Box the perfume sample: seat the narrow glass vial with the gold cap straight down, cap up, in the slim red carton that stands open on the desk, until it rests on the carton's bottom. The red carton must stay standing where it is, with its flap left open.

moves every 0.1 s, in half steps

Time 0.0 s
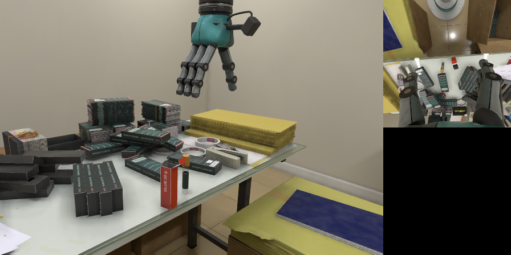C515 R511516381500600500429500429106t500436622i519562623m500562623r481562623

hold
Ri500502499r500502499
Ri500509496r500509496
Ri500512494r500512494
Ri500520488r500520488
hold
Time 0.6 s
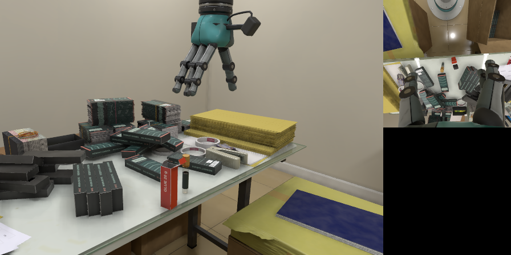C515 R511516381500600500429500429106t500436622i519574618m500562623r481574618

Ri500512491r500512491
Ri500506495r500506495
hold
hold
R495508509500508500500t500504500m500496500
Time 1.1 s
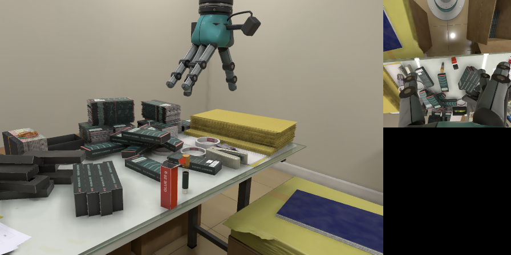C515 R511516381500600500429500429106t500436622i519586609m500562623r481586609

R490522522500522500500t500507500m500493500
R481538537500532500500t500510500m500490500
R475550548500536500500t500511500m500490500
R471556554500538500500t500510499m500489499
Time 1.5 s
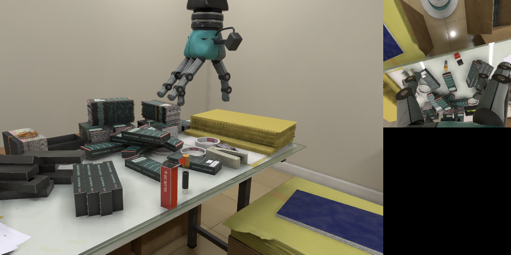C515 R507523388500600500416500446093t500445622i519586609m500552624r481586609

R471558554500538500500t500508499m500489498
R474562550500538500500t500506500m500489495
R475564548500538500500t500506499m500490491
R477564543500538500500t500506497m500490488
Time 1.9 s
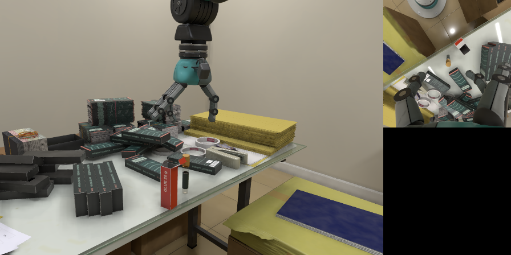C515 R501537399500600500404500472071t500453622i519586609m500538619r481586609

R482562534500538500500t500508495m500490490
R488554523503534501500t500509492m500490494
R493542514503530501500t500509489m500490497
R496528506500522500500t500510489m500497499
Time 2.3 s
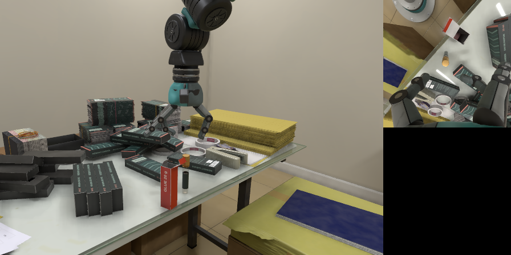C515 R498548405500600500400500498049t500463615i519586609m500527610r481586609

R499518503500514500500t500509492m500496499
R500508500t500507496m500497500
R502504499500502500500t500506499
Rt500506500
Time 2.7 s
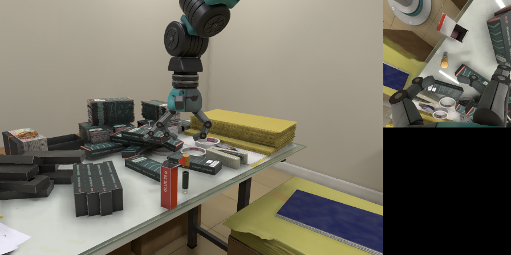C515 R498551405500600500400500505036t500472607i519586609m500523609r481586609

hold
Rt500503501
hold
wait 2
R500516496
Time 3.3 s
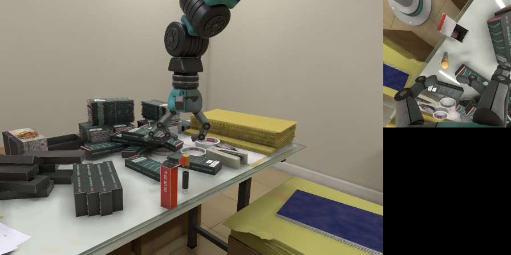C515 R498551405500600500400500505031t500476608i519586609m500522609r481586609

R503532492
R502540495
R501536497
R501526497
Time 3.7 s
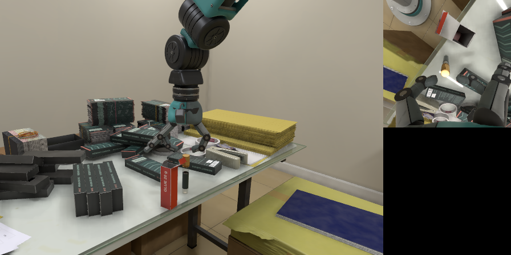C515 R498558404500600500400500505031t500476608i519586609m500522609r481586609

R500516500
R500508500
hold
hold
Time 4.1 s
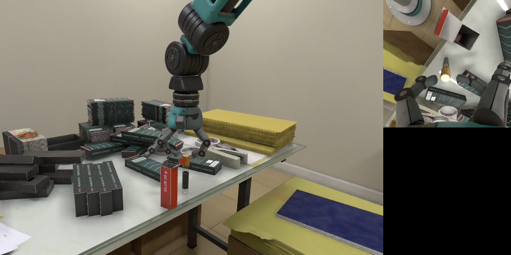C515 R498561404500600500400500505031t500476608i519586609m500522609r481586609

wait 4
Rt500502500m500497500
R501500502t500504500m500495500
Rm500495500
Rt500504500m500495500
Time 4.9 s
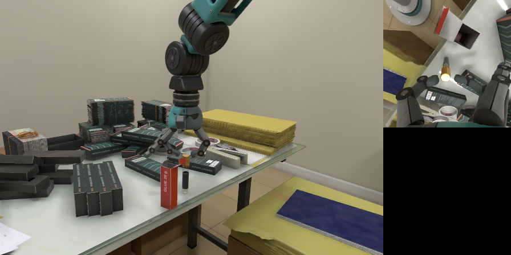C515 R498560404500600500400500505024t500479608i519586609m500517609r481586609

Rt500503500m500495500
Rt500503499m500495500
Rt500503499m500495500
Rt500504499m500495500
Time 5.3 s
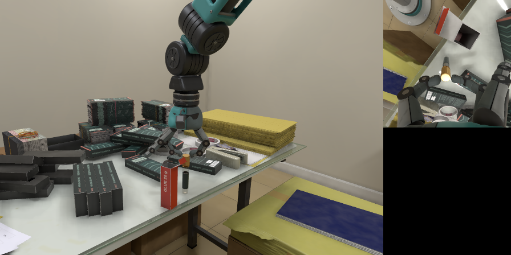C515 R498561404500600500400500505015t500482608i519586609m500512609r481586609

Rt500504500m500495500
Rt500502500m500499500
Rt500501499i500499501m500497498r500499501
Ri500497502r500497502
R500498500t500502499i500496503m500495498r500496503
R500490500500498500500t500502499i500497503r500497503
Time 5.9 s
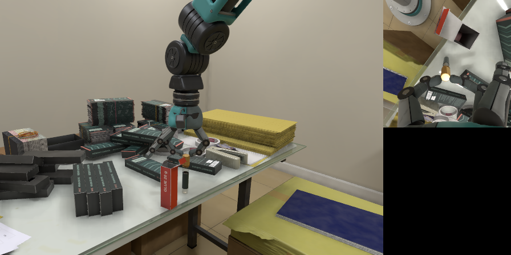C515 R498560404500600500400500504012t500483608i519583611m500510609r481583611

R500476500500494500500i500495504r500495504
R500462500500486500500
R498452501500478500500
R498444501500472500500
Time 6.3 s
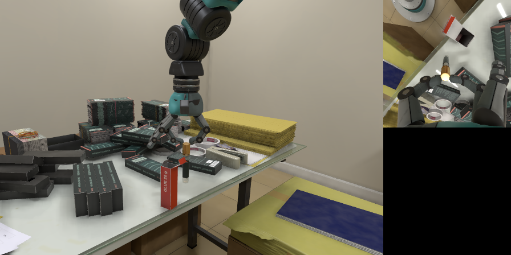C515 R498551404500600500400500492012t500483608i519579615m500510609r481579615

R499440498500468500500
R499438498500466500500
R495442493500466500500
R491446484500466500500
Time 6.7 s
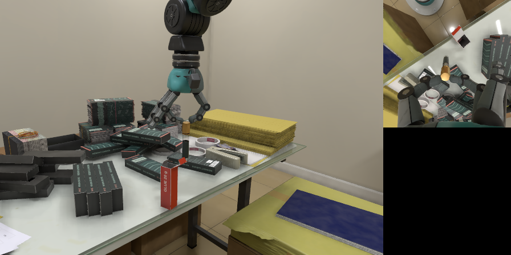C515 R497538403500600500406500467012t500483608i519578615m500510609r481578615

R485450471498466501500
R479460461498466501500
R477474456500466500500
R477486456500466500500i500499501r500499501
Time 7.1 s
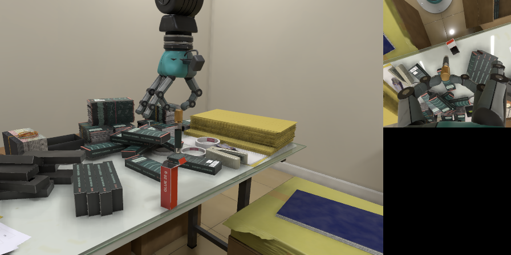C515 R493531394500600500417500444012t500483608i519578615m500510609r481578615

R480494463500470500500
R483498470500474500500
R489500481500480500500i500501499r500501499
R493500488500486500500i500503498r500503498
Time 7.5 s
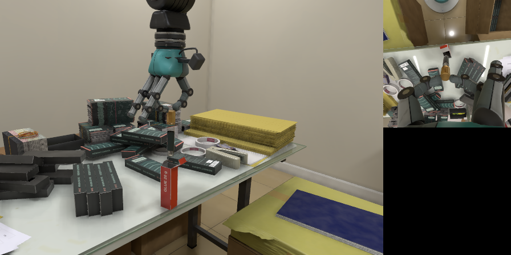C515 R490530389500600500429500430012t500483608i519578615m500510609r481578615

hold
R499500498i500500499r500500499
Ri500500499r500500499
Ri500499500r500499500
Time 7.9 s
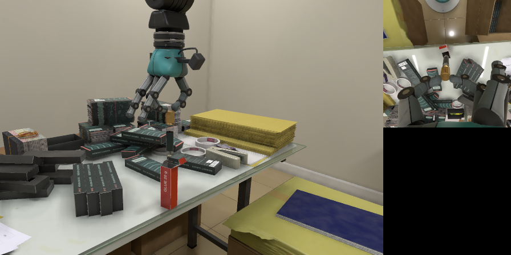C515 R490530388500600500430500429012t500483608i519579614m500510609r481579614

Ri500498502r500498502
hold
hold
Ri500499500r500499500
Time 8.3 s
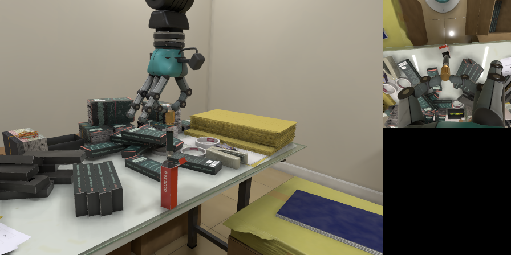C515 R490530388500600500430500429012t500483608i519577616m500510609r481577616

Ri500502498r500502498
hold
Ri500499500r500499500
R500502500
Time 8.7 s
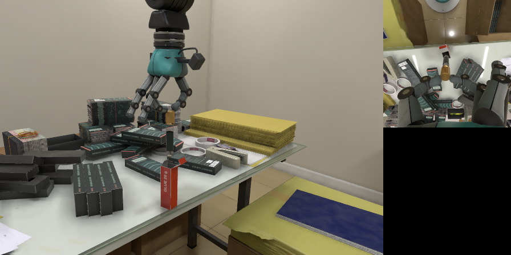C515 R490530388500600500430500429012t500483608i519578615m500510609r481578615

R500508500
R500512500499500498500
R500512500
R500516500
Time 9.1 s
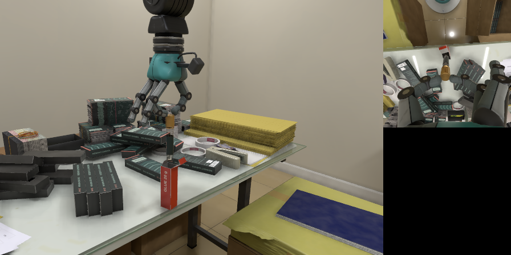C515 R490533388501600500430500429012t500483608i519576616m500510609r481576616

R500526500
R500538500
R500552500
R500564500
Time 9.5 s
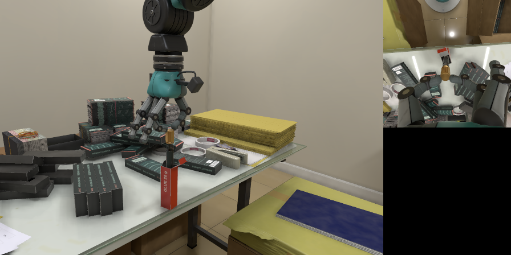C515 R490542388501600500430500429012t500483608i519576616m500510609r481576616

R500572500
R500568500
R500558500
R502544499
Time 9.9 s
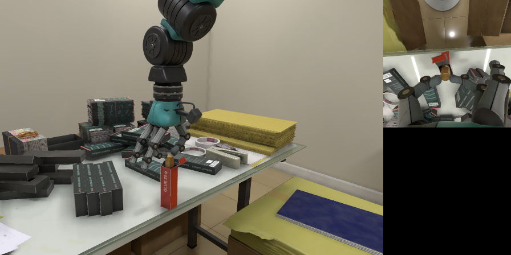C515 R490556388501600500430500429012t500483608i519576616m500510609r481576616

R502530499
R500518500
R500512500
R500506500
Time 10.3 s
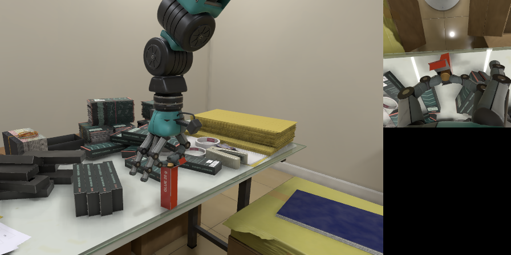C515 R490560388501600500430500429012t500483608i519576616m500510609r481576616

R500502500
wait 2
R500500500t500501499m500498499
Rt500500501m500499500
Rt500499500m500501500
R500498500
R500488500t500498500m500502500
R500472500t500497500i500503498m500505500r500503498
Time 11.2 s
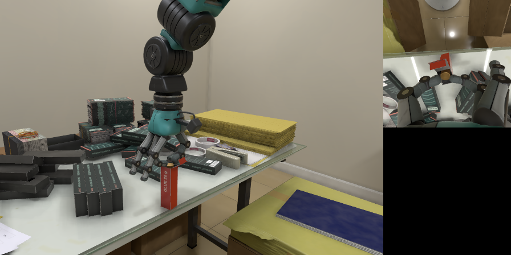C515 R490559388501600500430500429014t500482608i519576616m500511609r481576616

R500450500t500494500i500506496m500509500r500506496
R500432500t500492500i500506496m500511500r500506496
R500424500t500490500i500506496m500512500r500506496
R500428500t500489502i500505496m500512500r500505496
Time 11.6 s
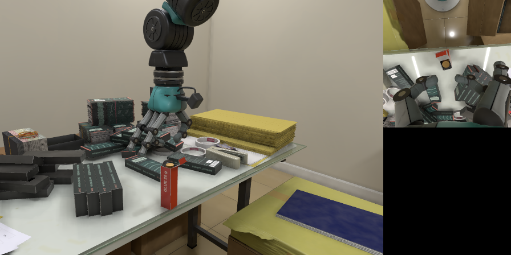C515 R490546388500600500430500429030t500476608i519582612m500521609r481582612

R500448500t500492501i500504497r500504497
R500470500t500496500
R500486500
hold
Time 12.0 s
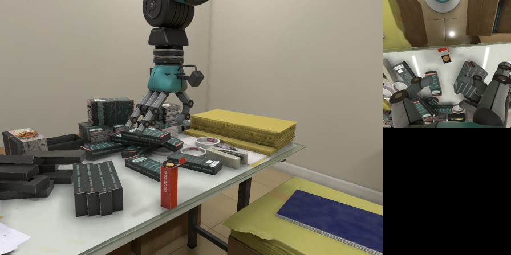C515 R490538388501600500430500429045t500469608i519586609m500529609r481586609

hold
hold
hold
hold
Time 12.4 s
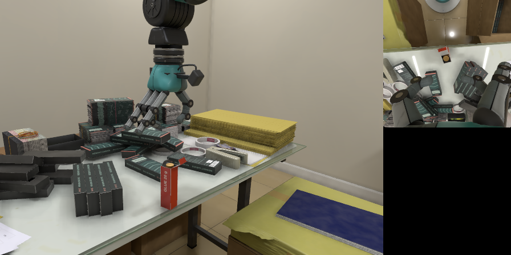C515 R490538388501600500430500429046t500469608i519586609m500529609r481586609

hold
hold
hold
hold
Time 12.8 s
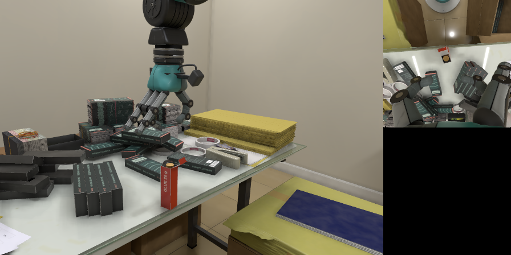C515 R490538388501600500430500429046t500469608i519586609m500529609r481586609

done
